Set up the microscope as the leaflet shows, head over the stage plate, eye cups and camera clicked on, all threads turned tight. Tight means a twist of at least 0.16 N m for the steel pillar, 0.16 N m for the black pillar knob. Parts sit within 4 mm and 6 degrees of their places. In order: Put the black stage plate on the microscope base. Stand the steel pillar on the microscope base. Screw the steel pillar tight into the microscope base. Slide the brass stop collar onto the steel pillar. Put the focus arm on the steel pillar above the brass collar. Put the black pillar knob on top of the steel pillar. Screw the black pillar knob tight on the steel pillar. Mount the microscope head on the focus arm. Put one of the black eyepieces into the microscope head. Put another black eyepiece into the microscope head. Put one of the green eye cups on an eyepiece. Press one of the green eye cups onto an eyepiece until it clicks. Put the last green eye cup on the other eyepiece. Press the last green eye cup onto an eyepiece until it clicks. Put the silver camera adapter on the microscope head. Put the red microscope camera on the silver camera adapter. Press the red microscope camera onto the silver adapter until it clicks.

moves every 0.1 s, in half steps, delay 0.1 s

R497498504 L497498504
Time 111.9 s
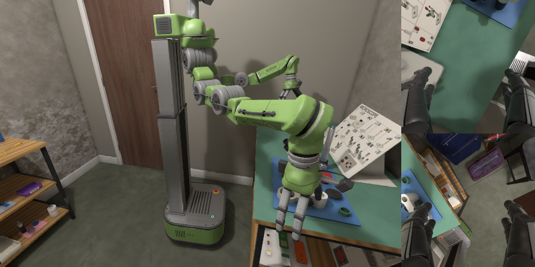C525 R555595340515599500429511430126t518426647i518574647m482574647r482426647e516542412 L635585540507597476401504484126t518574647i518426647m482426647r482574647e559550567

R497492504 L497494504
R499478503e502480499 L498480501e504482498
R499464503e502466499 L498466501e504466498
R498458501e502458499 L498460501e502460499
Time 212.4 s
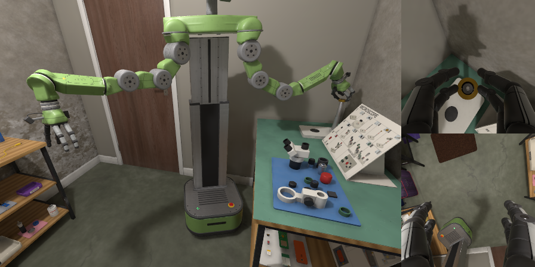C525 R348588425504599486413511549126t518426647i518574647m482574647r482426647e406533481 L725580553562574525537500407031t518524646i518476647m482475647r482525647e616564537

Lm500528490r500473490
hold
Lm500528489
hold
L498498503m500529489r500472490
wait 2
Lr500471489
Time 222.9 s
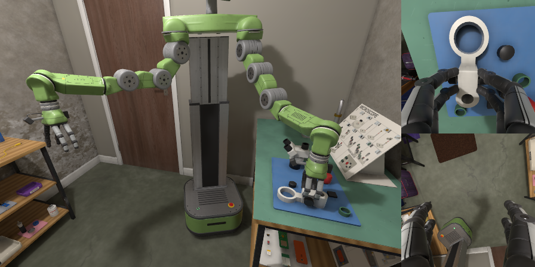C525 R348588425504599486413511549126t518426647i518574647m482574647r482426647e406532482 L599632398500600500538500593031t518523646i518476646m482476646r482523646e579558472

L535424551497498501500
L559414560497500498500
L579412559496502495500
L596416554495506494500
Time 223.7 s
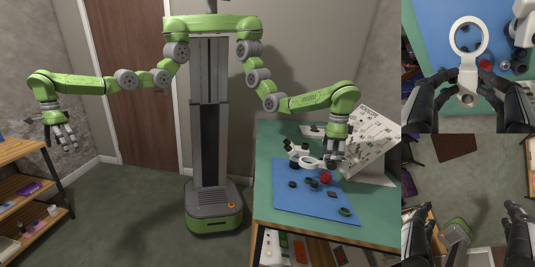C525 R348588425504599486413511549126t518426647i518574647m482574647r482426647e406532482 L623604415504600493542505591031t518523646i518476646m482476646r482523646e589565486

L615428562490510490500
L612432567490510490500
L608434572490508490500
L605438577491506489500
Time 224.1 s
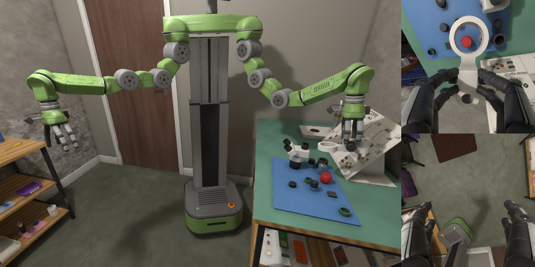C525 R348588425504599486413511549126t518426647i518574647m482574647r482426647e406532482 L650588428509598484550510586031t518523646i518476646m482476646r482523646e600562491

L603442580492506487500
L599444585495504487500
L596448590499502487500
L591450597502500487500
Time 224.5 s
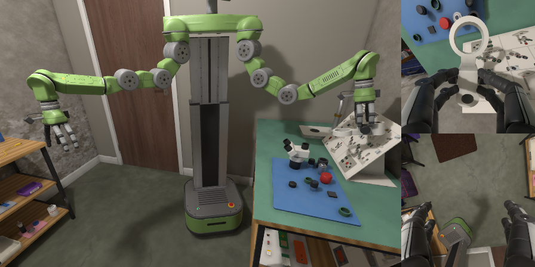C525 R348588425504599486413511549126t518426647i518574647m482574647r482426647e406532482 L671577444516596478554511583031t518523646i518476646m482476646r482523646e610558498

L588456601505500489500
L582460607510498492500
L579464612513496495500
L573468616517494497500
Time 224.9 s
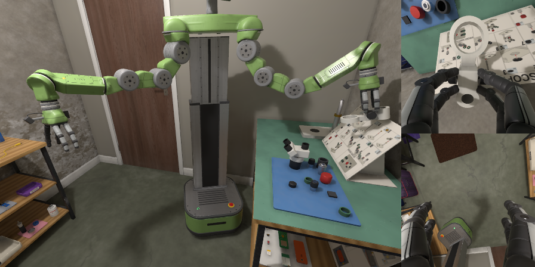C525 R348588425504599486413511549126t518426647i518574647m482574647r482426647e406532482 L688569461522595480555505583031t518523646i518476646m482476646r482523646e620552506

L567474621520492499500
L559478623522492503500
L554482627523494506500
L547484629522494507500
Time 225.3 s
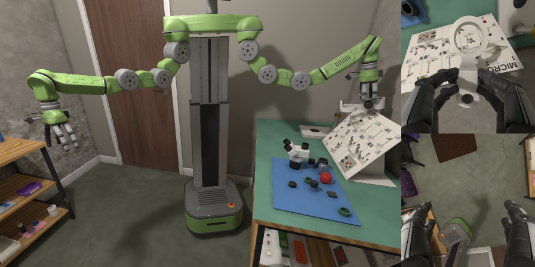C525 R348588425504599486413511549126t518426647i518574647m482574647r482426647e406532482 L705564489523597495551493586031t518523646i518476646m482476646r482523646e628543514

L542488633520494509500
L534490635519496508500
L526492636517498507500
L516496637513500506500
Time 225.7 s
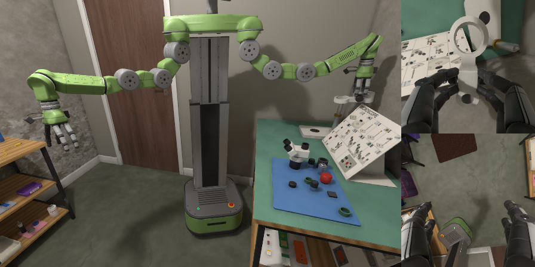C525 R348588425504599486413511549126t518426647i518574647m482574647r482426647e406532482 L713563513517598508549485586031t518523646i518476646m482476646r482523646e636534523

L508500634510500507500
L495508620500490507500
L486510602489480509500
L485510579477466513500
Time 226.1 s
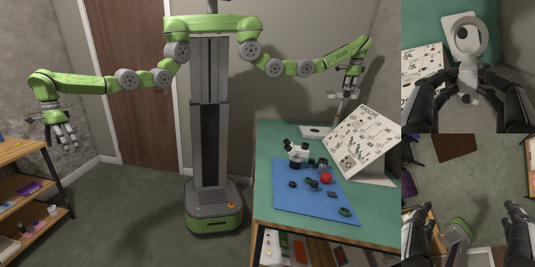C525 R348588425504599486413511549126t518426647i518574647m482574647r482426647e406532482 L717564543510598515548482586031t518523646i518476646m482476646r482523646e638530535

L488506557472460512500
L493498532480472508500
L495496511
hold
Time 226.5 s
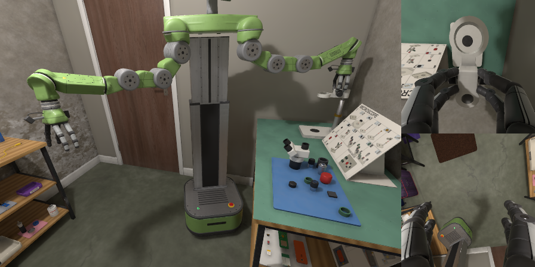C525 R348587425504599486413511549126t518426647i518574647m482574647r482426647e406532481 L714567555500600500528500596031t518523646i518476646m482476646r482523646e641525546

hold
hold
L496494502
L493494503
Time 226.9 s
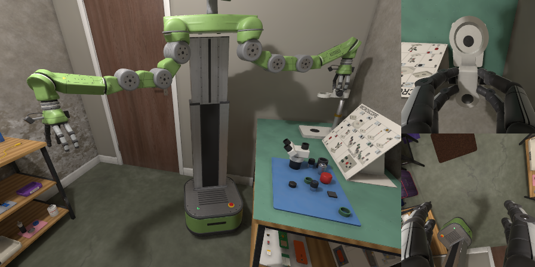C525 R348588425504599486413510549126t518426647i518574647m482574647r482426647e406532481 L714567555499600500527500596031t518523646i518476646m482476646r482523646e641525546

hold
hold
hold
L497496501
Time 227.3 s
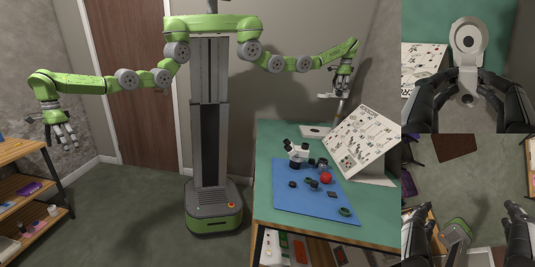C525 R348588425504599486413510549126t518426647i518574647m482574647r482426647e406532481 L714567555500600500528500596031t518523646i518476646m482476646r482523646e640526546

L497498501
L497502501
L496506502
L496512502
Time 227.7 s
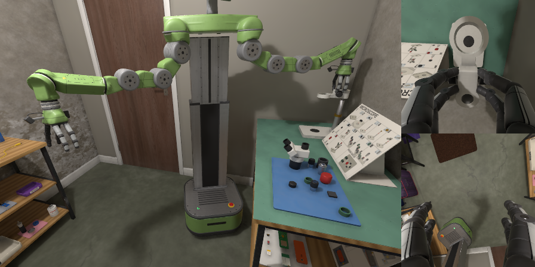C525 R348588425504599486413510549126t518426647i518574647m482574647r482426647e406532481 L714568555500600500528500596031t518523646i518476646m482476646r482523646e640526546

L498516503
L499514502
L498508503
L496506502
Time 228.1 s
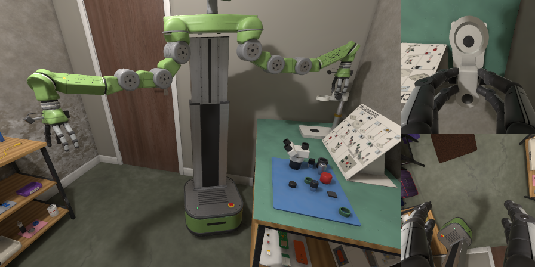C525 R348588425504599486413510549126t518426647i518574647m482574647r482426647e406532481 L714572555500600500527500596031t518523646i518476646m482476646r482523646e640529546

L496506502
hold
hold
hold
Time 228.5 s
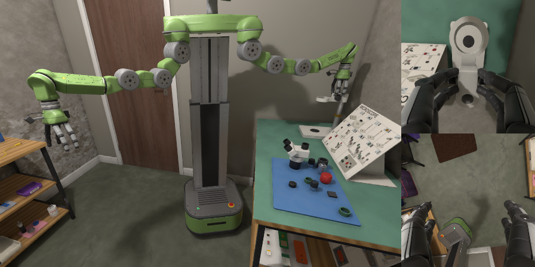C525 R348588425504599486413510549126t518426647i518574647m482574647r482426647e406532481 L714573555500600500528500596031t518523646i518476646m482476646r482523646e640530546

L497514501
L497534501
L496552502
L499560502
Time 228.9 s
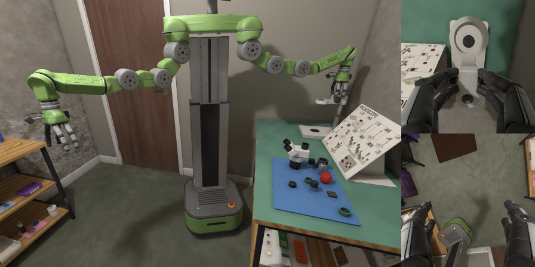C525 R348588425504599486413511549126t518426647i518574647m482574647r482426647e406532481 L714577555500600500527500596031t518523646i518476646m482476646r482523646e639532546

L497564501
L497560501
L496546502
L496532502
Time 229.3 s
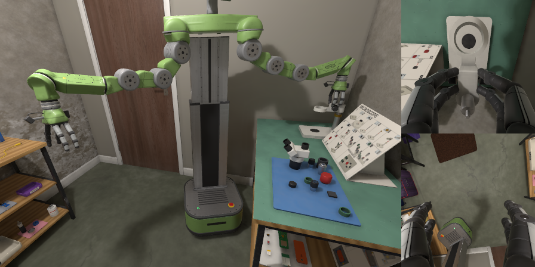C525 R348588425504599486413510549126t518426647i518574647m482574647r482426647e406532481 L714592555499600500527500596031t518523646i518476646m482476646r482523646e638538546

L497516501
hold
hold
hold
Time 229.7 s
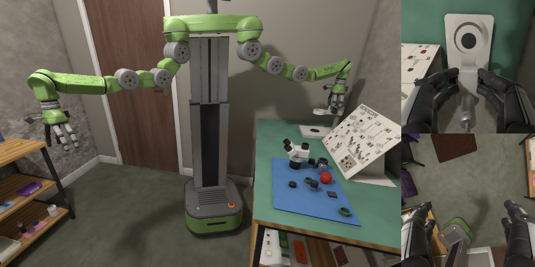C525 R348588425504599486413511549126t518426647i518574647m482574647r482426647e406532481 L714596555500600500527500596031t518523646i518476646m482476646r482523646e637539546

L497496501500500500500t500488495i500527488m500526489r500473489
Lt500522499i500486500m500487500r500513500
Lt500523499
Lt500524498i500484501m500486500r500513499
L498502503t500504500i500489500m500488500r500512499
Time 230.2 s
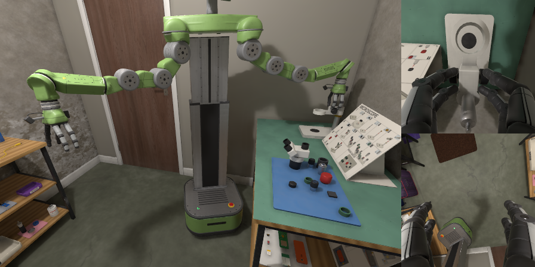C525 R348588425504599486413511549126t518426647i518574647m482574647r482426647e406532481 L714595555500600500527500596053t518539645i518470646m482470646r482531646e637540546

Lt500492501i500498500m500496500r500504500
Lt500489502i500502500m500500501r500499501
Lm500503501r500496501
Lt500497501
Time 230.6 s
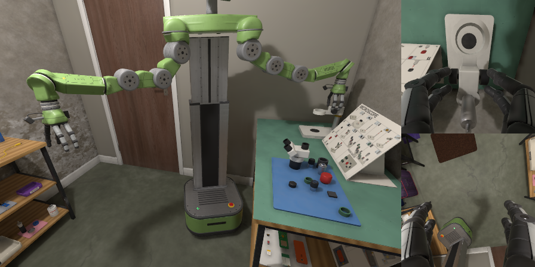C525 R348588425504599486413511549126t518426647i518574647m482574647r482426647e406532481 L713596555500600500527500596064t518541645i518461646m482461646r482540645e637540546

Lr500495501
Lr500493501
Lm500502500r500491501
L497498501m500503500r500491500
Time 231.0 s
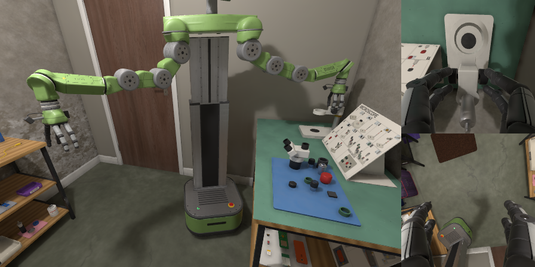C525 R348588425504599486413511549126t518426647i518574647m482574647r482426647e406532481 L713595555500600500527500596057t518536647i518463646m482463647r482537647e637539546

L497482501m500502500r500492499
L497460498m500501500r500498498
L491438484501500496500m500499500r500504499
L480428465501498491500r500507500
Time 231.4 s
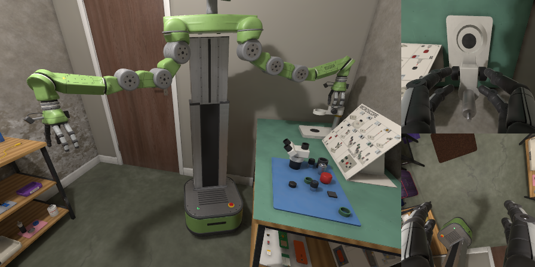C525 R348588425504599486413511549126t518426647i518574647m482574647r482426647e406532481 L713592554500600500527500596057t518536647i518463646m482465647r482528646e637539546

L466432433500498486500
L454444408499498480500
L445462389497498476500r500502500
L440474386495498475500
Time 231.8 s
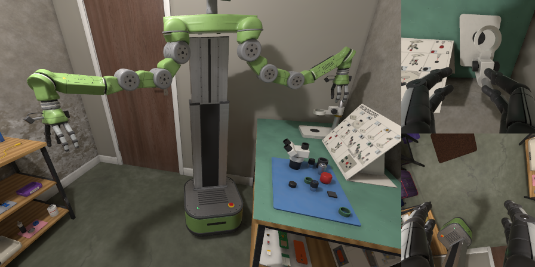C525 R348588425504599486413510549126t518426647i518574647m482574647r482426647e406532481 L708579542511599501526496596057t518536647i518463646m482464647r482535646e630548539

L437486387493498476500
L434496387488496475500
L431504388485496475500
L429508391483498479500
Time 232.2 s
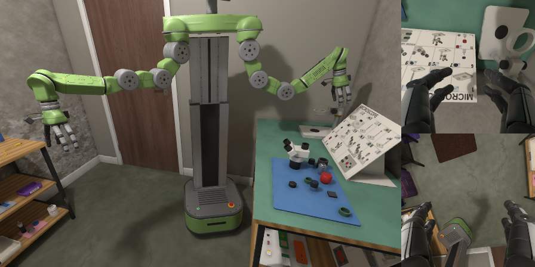C525 R348588425504599486413510549126t518426647i518574647m482574647r482426647e406532482 L693575515533594496523497597057t518536647i518463646m482464647r482536646e616562529

L427512394484498481500
L424516395481498485500
L421520395481500489500
L421522400480502494500
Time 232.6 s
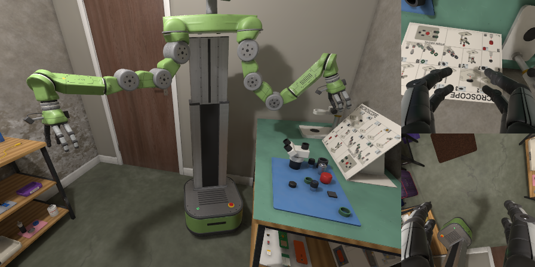C525 R348588425504599486413511549126t518426647i518574647m482574647r482426647e406532482 L678577493545588485521506598057t518536647i518463646m482464647r482536646e601574522

L419526406481502499500
L418528407483502503500
L415530408487502508500
L414532410491502513500
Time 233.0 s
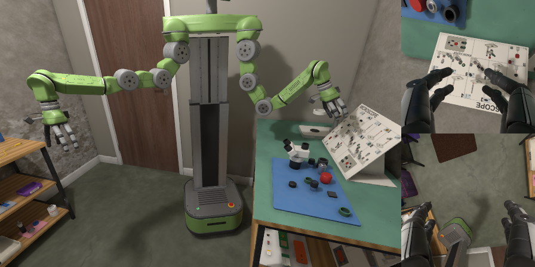C525 R348588425504599486413511549126t518426647i518574647m482574647r482426647e406532482 L661582472546585475522517596057t518536647i518463646m482464647r482536646e588581520

L413534414495504518500
L412536416498504521500
L411538417503504521500
L410540419506502523500
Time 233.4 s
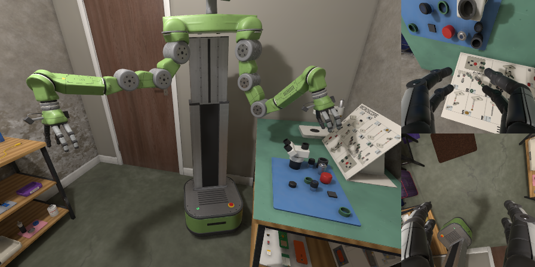C525 R348588425504599486413511549126t518426647i518574647m482574647r482426647e406532482 L642590454535590472521521595057t518536647i518463646m482464647r482536646e581583516

L409544423510502524500
L410548426513502523500
L412554427514502522500
L412558430516500519500
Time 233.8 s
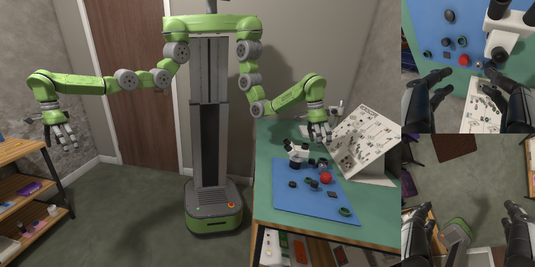C525 R348588425504599486413511549126t518426647i518574647m482574647r482426647e406532482 L625598440522595479519517597057t518536647i518463646m482464647r482536646e578581508

L414564434518500517500
L418570439519500515500
L433576449517500511500
L449576461512500508500
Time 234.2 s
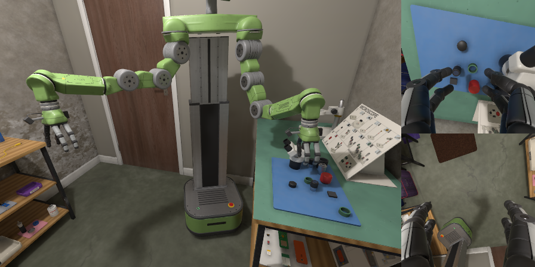C525 R348588425504599486413511549126t518426647i518574647m482574647r482426647e406532482 L604614424509599494517504598057t518536647i518463646m482464647r482536646e575578498

L470568477507500505500
L485554490
L498532499
hold
